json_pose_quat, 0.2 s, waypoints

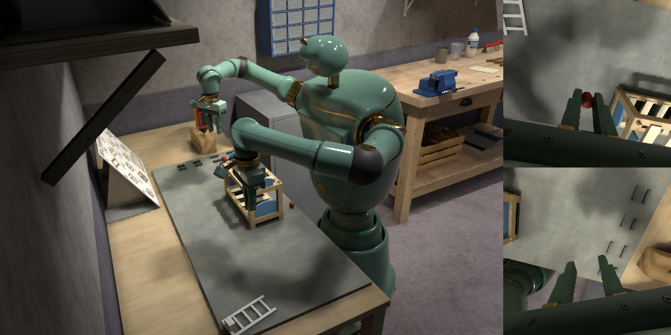R 457 -313 198, 0 0 -100, 50 -87 0, 33. L 543 217 188, 0 0 -100, -1 -100 0, 17. Base. Camera 852 991 763, -33 -81 -48, -91 41 -7
{"right": {"position": [0.457, -0.313, 0.198], "rotation": [0.000, -0.967, -0.256, 0.001], "gripper": 0.033}, "left": {"position": [0.543, 0.217, 0.188], "rotation": [0.000, -1.000, 0.003, -0.002], "gripper": 0.017}, "base": [0.000, 0.000, 0.000]}

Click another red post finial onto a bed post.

{"right": {"position": [0.458, -0.313, 0.198]}, "left": {"position": [0.525, 0.172, 0.199], "rotation": [0.000, -1.000, 0.003, -0.001], "gripper": 0.000}}
